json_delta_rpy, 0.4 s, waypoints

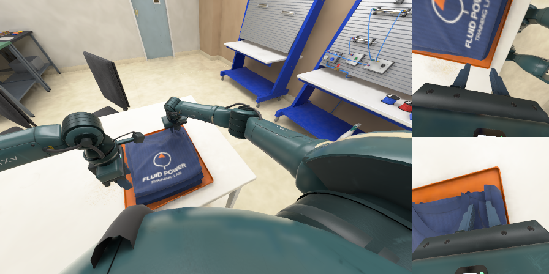R 669 -118 69, 37 1 -93, 1 -100 -1, 26. L 392 102 179, 1 0 -100, -100 -1 -1, 44. Base. Camera 102 -34 581, 62 -30 -72, -43 -90 0

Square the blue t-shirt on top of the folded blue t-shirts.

{"right": {"position": {"x": 0.4, "y": -9.1, "z": -0.3}, "grip": 0.09}, "left": {"position": {"x": 0.2, "y": -0.1, "z": -0.2}}, "base": {"forward": 0.0, "left": 0.1, "turn_left": 0.0}}
